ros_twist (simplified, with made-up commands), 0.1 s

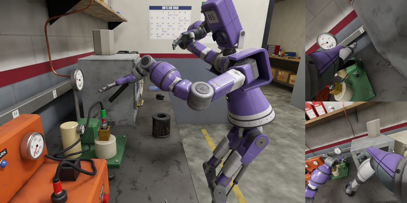R 316 -27 1350, 27 71 -65, 94 -32 5, 96, tips 15 -12 123, 21 106 124, 4 106 125, -13 107 122. L 652 181 1101, 19 1 -98, -98 0 -19, 28, tips 56 -104 74, 26 -141 101, 4 -153 102, -17 -145 97. Camera 491 1111 1388, 0 -95 -31, -100 0 0

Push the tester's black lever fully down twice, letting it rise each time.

right_twist: {linear: {x: 0.000, y: 0.000, z: 0.000}, angular: {x: 0.00, y: 0.00, z: 0.00}}
right_gripper: {position: 0.096}
right_thumb: {thumb_x: 0.000, thumb_y: 0.000, thumb_z: 0.000}
right_index: {index_x: 0.000, index_y: 0.000, index_z: 0.000}
right_middle: {middle_x: 0.000, middle_y: 0.000, middle_z: 0.000}
right_ring: {ring_x: 0.000, ring_y: 0.000, ring_z: 0.000}
left_twist: {linear: {x: -0.004, y: -0.004, z: -0.019}, angular: {x: 0.00, y: 0.00, z: 0.00}}
left_gripper: {position: 0.028}
left_thumb: {thumb_x: 0.000, thumb_y: 0.000, thumb_z: 0.000}
left_index: {index_x: 0.000, index_y: 0.000, index_z: 0.000}
left_middle: {middle_x: 0.000, middle_y: 0.000, middle_z: 0.000}
left_ring: {ring_x: 0.000, ring_y: 0.000, ring_z: 0.000}
